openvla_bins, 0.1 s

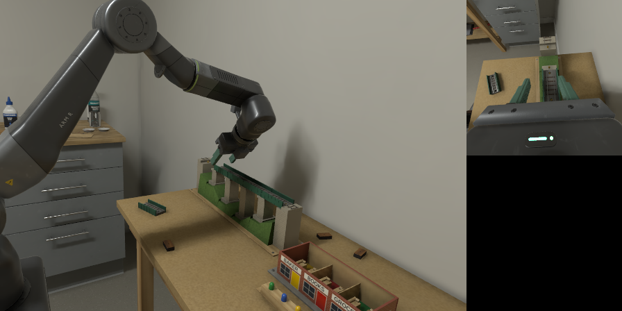R -30 13 990, -43 53 73, 83 -8 55, 58. Base. Camera 419, 6 -96 -26

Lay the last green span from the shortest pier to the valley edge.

113 131 119 126 121 125 134 128 128 128
